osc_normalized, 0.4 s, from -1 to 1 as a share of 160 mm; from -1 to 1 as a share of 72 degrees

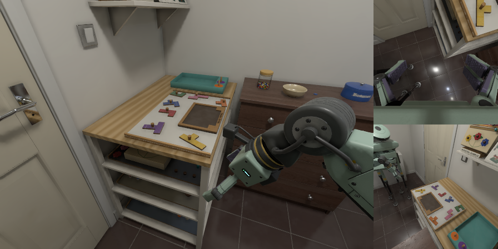R 526 -60 942, 30 42 -86, 82 -57 0, 120. Base. Camera 245 6 1282, 83 5 -55, 6 -100 0

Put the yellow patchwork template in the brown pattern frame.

[0.000, 0.000, 0.000, 0.000, 0.000, 0.000, -1.00, 0.195, 0.058, 0.000]
